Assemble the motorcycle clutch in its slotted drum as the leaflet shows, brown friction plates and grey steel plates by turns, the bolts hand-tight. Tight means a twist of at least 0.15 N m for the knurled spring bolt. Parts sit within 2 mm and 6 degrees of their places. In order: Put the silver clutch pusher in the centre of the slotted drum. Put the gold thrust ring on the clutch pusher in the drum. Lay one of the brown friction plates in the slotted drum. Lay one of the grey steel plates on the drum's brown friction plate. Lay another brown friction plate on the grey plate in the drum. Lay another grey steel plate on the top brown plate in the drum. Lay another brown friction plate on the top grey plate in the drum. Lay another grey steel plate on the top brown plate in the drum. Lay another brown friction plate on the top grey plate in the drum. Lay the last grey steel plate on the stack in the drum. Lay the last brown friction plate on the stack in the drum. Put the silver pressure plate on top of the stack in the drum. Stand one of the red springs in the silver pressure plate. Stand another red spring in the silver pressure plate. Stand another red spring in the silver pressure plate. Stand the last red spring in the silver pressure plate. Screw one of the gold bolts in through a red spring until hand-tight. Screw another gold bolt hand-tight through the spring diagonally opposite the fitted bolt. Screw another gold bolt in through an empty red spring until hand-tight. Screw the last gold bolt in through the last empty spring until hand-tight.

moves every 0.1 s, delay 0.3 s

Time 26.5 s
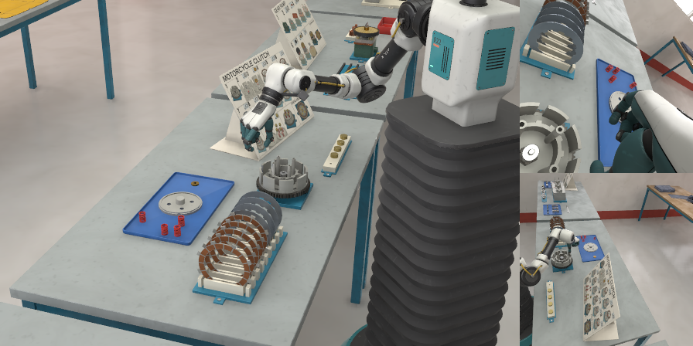C527 R494723725498600496431495428031t516514611i516576608m506543574r490540567l478539560e582692782

R441522510503521500500t500504499i500497499m500500499r500500498l501501499
R444524509506520503500t500501500i500499500m500501500r500500499l501501500
R453526507507519504500t500503499i500496499m500500499r500500499l501501499
R463525505507519503500t501500500i500499500m500500501l500500501
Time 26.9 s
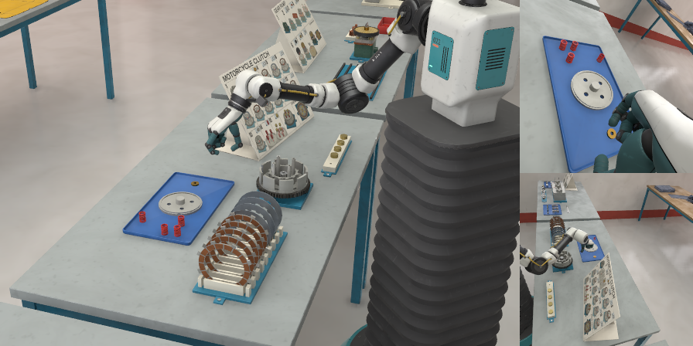C527 R470730730504600492412500453024t516518607i517572608m506543574r490540567l478539560e567694765

R478521502505516502500t501503499i501497499m500500499r500500499l500500499
R489516501503513501500t501501501i500502501m500500501r500500501l500500501
hold
R500502500501503501500r500500501
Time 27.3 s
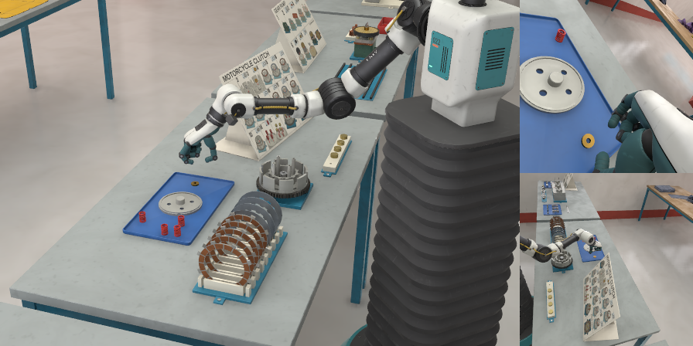C527 R452741733501600498403501477021t516521606i517570607m506544574r490540565l479539559e555691748

hold
hold
hold
hold
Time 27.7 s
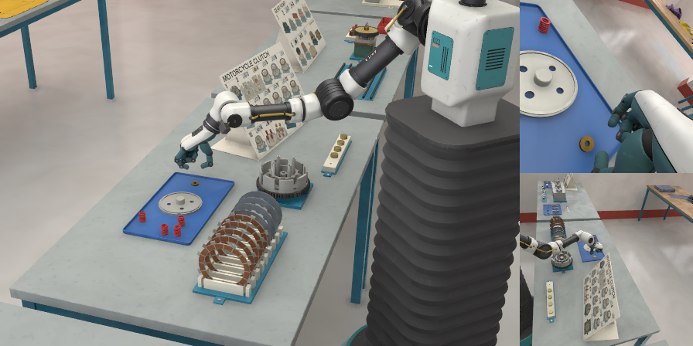C527 R450744733500600500401500486020t517522607i517571608m506544574r490540566l479539560e553690743

R502498500
R503497501
hold
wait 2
R501510498
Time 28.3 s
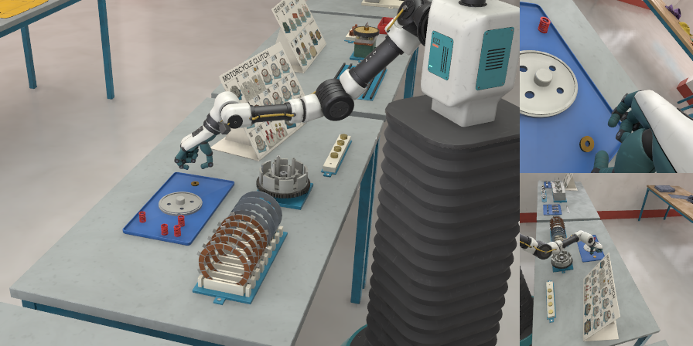C527 R450744733500600500401500486020t517522607i517572608m506544574r490540566l479539560e554690743

R500520497500501500500
R500524497
R499518498
R501514498
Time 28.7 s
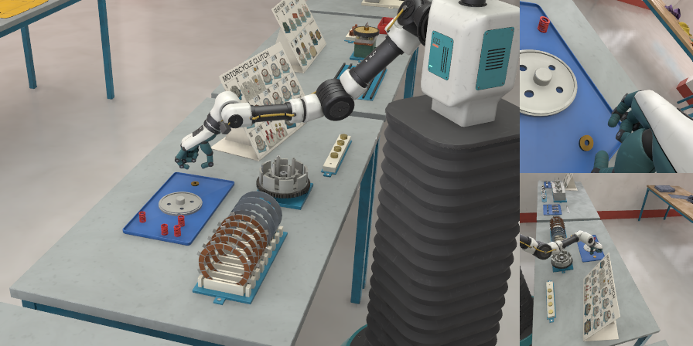C527 R450745733500600500401500486020t517522607i517572608m506544574r490540566l479539560e553690742

R502510499
R502509499
R501508500
R501505500
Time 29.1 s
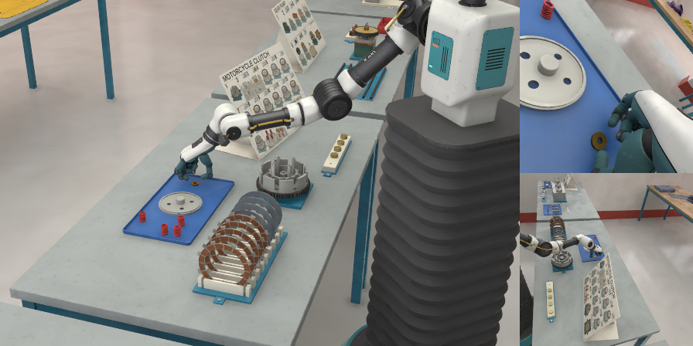C527 R449754733500600500401500487020t517522607i517572608m506544574r490540566l479539560e551688739

hold
R502500500t499500499
Ri499501500
hold
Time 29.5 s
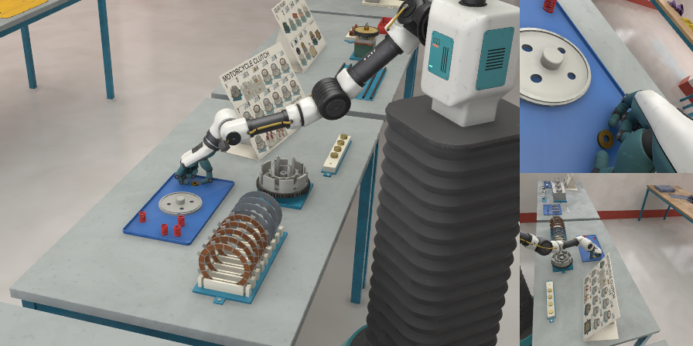C527 R449757732500600500401500487020t517522607i517571607m506544574r490540566l479539560e550687737

Rt501505500i500496501
hold
hold
Ri500496500
Rt500501500i500495500
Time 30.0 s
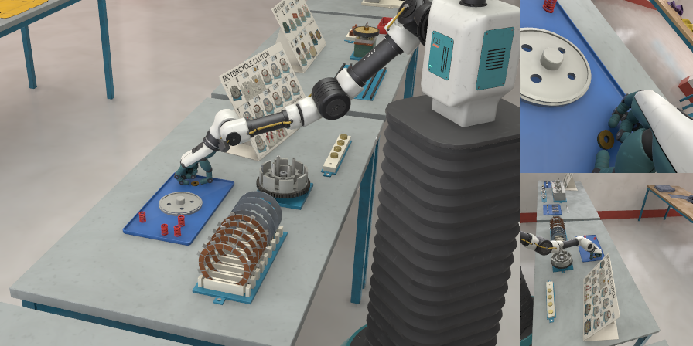C527 R449758732500600500401500487017t517524606i517569607m506544574r490540566l479539560e550687737

Rt500497500
Ri500496501
Ri500496501
Ri501496501
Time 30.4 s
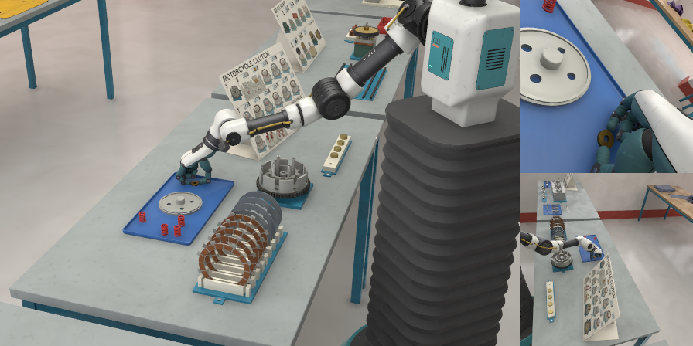C527 R449758732500600500401500487011t517527606i518564607m506544574r490540566l479539560e550687737

Ri501495500
R503500500i501495500
Ri499500500
Rt500503499i500499499m500500499r500500499l500500499
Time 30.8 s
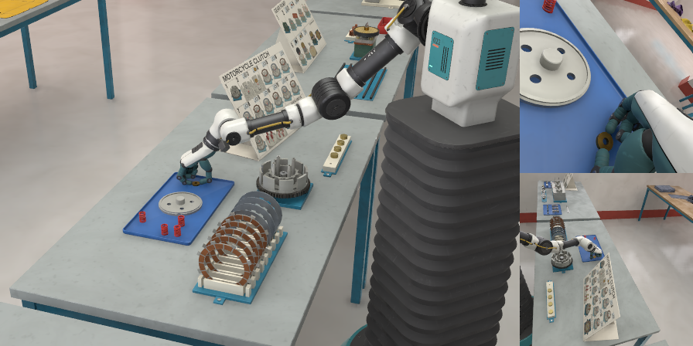C527 R449758732500600500401500487013t517524606i518560608m506544574r490540566l479539560e550687737

Rt500505499i500498499m500500497r500500497l500500497
hold
Rm500500497r500500497
Rm500500497r500500497l501501498
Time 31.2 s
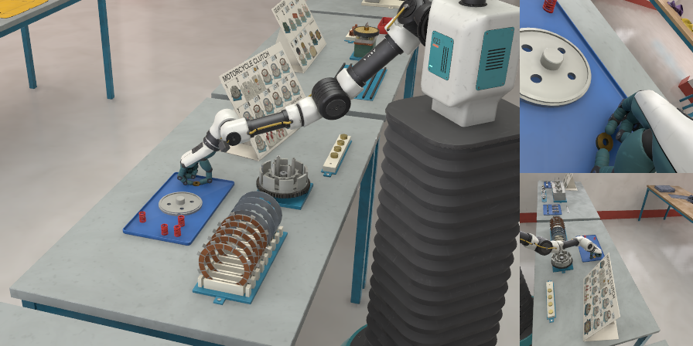C527 R449758732500600500401500487011t517525606i518559607m506544574r490540566l479539559e550687737

Ri501496498m500500497l501501498
Rm500500497r500500497l501501498
R502500500m500500497r500500497l500500498
R502497500
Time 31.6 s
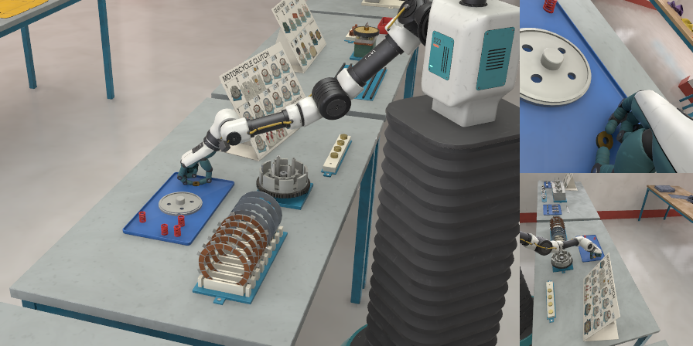C527 R449757732500600500401500487010t517527607i518560608m506544570r490540562l479540556e550687737

R502493500m500500497r500501498l500500498
R501490500
R501488500
R502488500m500501499r500501499l500501499
R502489499
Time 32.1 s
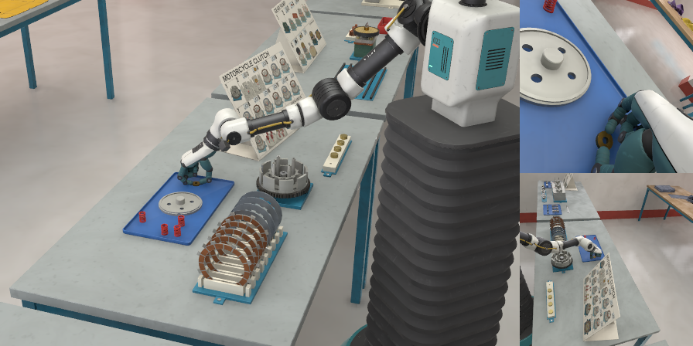C527 R449757732500600500401500487010t517527607i519560608m506544566r490540559l479540553e551688738

R502489499
R501489499
R501492500
hold
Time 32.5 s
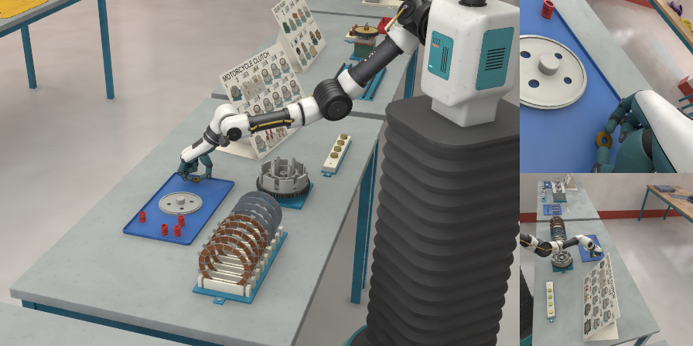C527 R449753733500600500401500487010t517527607i519560608m506544564r490542558l478541552e552689739

hold
hold
R501486501505502500500
R501473504511504500500
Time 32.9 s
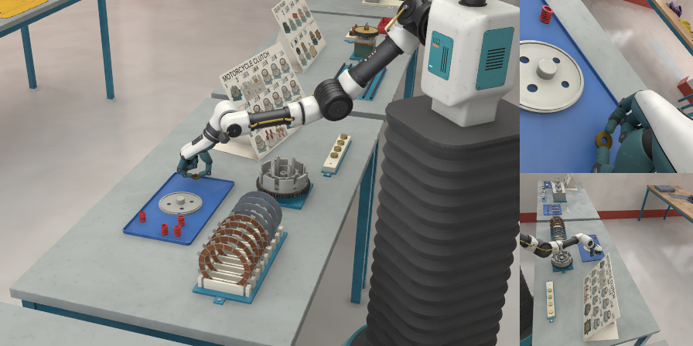C527 R449751733500600500401500487010t517527607i519560608m506545564r490542557l478541552e552689740

R500463509516507501500
R500463514518508501500
R499468515516507501500
R499476512512505500500
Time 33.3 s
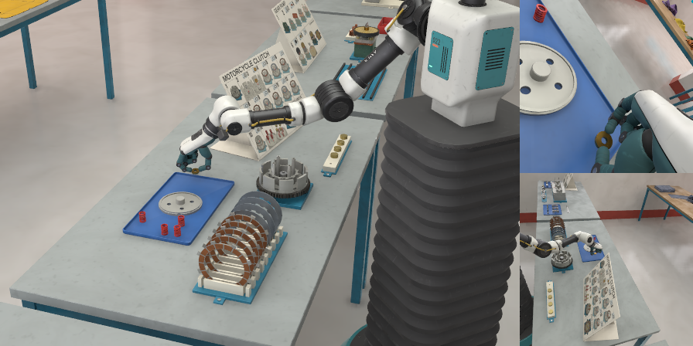C527 R449745734500600509400501490010t517527607i519560608m506545564r490542557l478541552e553690739

R500486506507503500500
hold
hold
hold
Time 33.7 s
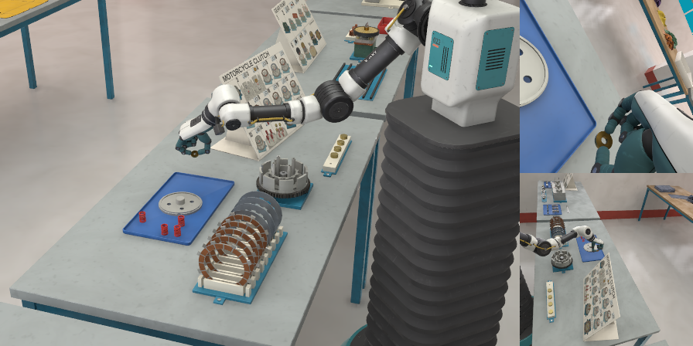C527 R448734740501596528400501499010t517527607i519560608m506545564r490542557l478541552e552689737

B500502499
B500508497
R502497499 B500518494
B500528491
B500536488
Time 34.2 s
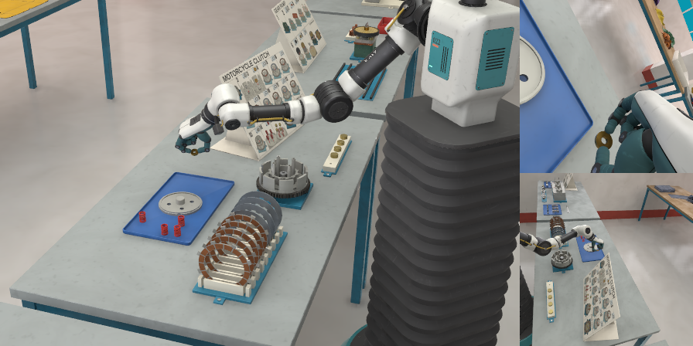C527 R449734740501596529400501500010t517527607i519560608m506545564r490542557l478541552e552689736

B500544485
B500551482
B500556480
B501561479
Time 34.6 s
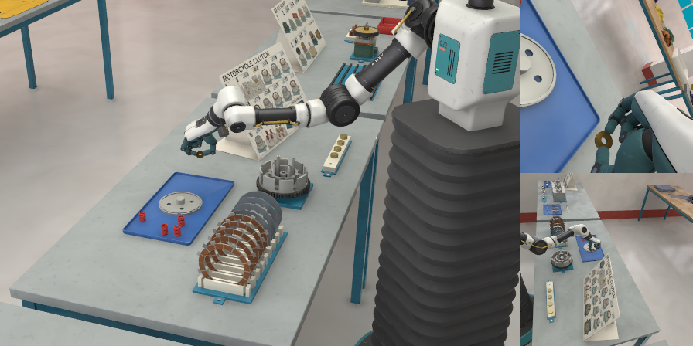C527 R454734735502596529400501502010t517527607i519560608m506545564r490542557l478541552e558689728

B501565478
B501567477
B501567476
B501567476
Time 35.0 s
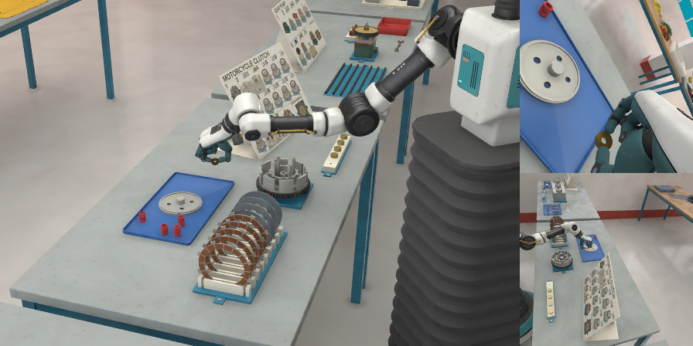C527 R467734723503596529400501508010t517527607i519560608m506545564r490542557l478541552e569689710

B500566477
B500561479
B500556481
B500551482
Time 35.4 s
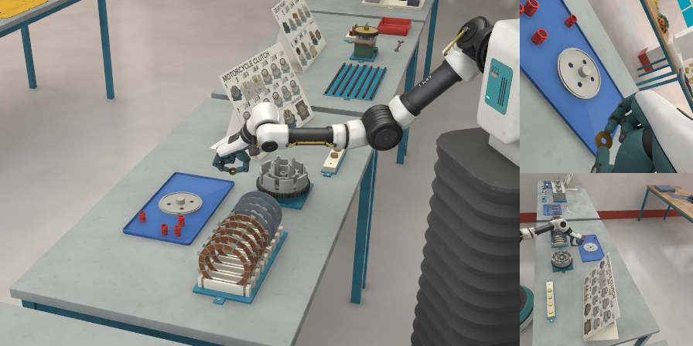C527 R480733708505596529401501515010t517527607i519560608m506545564r490542557l478541552e582689688

B500544484
B500536488
B500528491
B500518493
